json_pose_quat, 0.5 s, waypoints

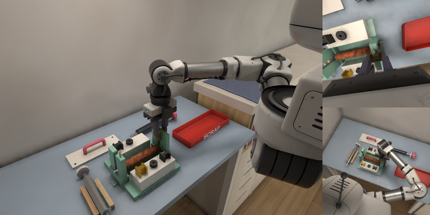R 621 -21 120, 0 0 -100, -1 -100 0, 28. Base. Camera 182 360 555, 65 -57 -50, -66 -75 0
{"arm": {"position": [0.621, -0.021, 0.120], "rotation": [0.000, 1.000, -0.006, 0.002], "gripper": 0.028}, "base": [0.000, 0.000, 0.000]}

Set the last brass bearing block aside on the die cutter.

{"arm": {"position": [0.636, -0.013, 0.191], "gripper": 0.000}}
